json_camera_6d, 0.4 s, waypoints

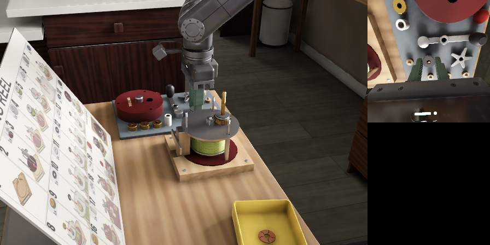R 29 -40 984, -1 85 53, -25 -52 82, 27. Camera 515, 1 -85 -53
{"arm": {"position": [0.029, -0.040, 0.984], "rotation": [-0.968, 0.124, -0.220, -0.252, -0.515, 0.819], "gripper": 0.027}}

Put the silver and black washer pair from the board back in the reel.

{"arm": {"position": [0.034, -0.121, 0.916], "rotation": [-0.968, 0.123, -0.220, -0.252, -0.516, 0.819], "gripper": 0.022}}
